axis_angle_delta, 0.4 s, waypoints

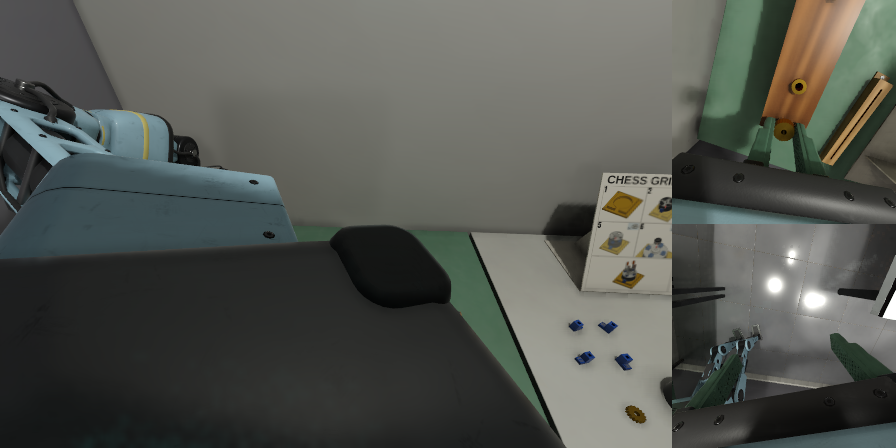R 351 -508 434, 0 0 -100, 0 -100 0, 110. L -46 762 122, 1 0 -100, -22 -98 -1, 24. Base. Head 70 40. Camera 78 80 624, 26 72 -64, 94 -34 0

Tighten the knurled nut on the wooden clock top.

right position: -0.1 0.0 0.1
left position: 0.0 0.0 0.0; rotation: 0.00 0.00 -1.00 50.7; gripper: 1.7
base: 0.0 0.0 0.0
head: -0.2 0.0
